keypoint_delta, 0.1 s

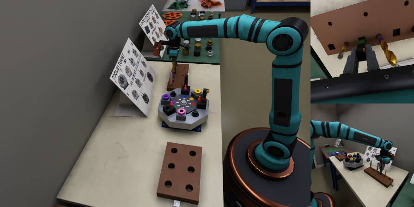R 75 681 1066, 0 100 0, -23 1 -97, 17. Camera 1573, -5 69 72, 100 7 0

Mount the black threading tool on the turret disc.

R500487500497501491502501509
